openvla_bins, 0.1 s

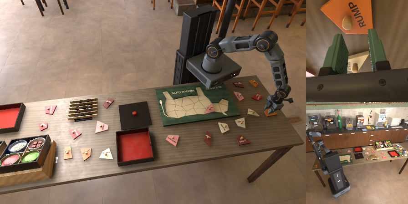R 802 53 1392, -1 63 77, 22 76 -62, 32. Base. Camera 1148, 0 -64 -77

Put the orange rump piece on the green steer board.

135 126 133 128 129 127 86 128 128 128
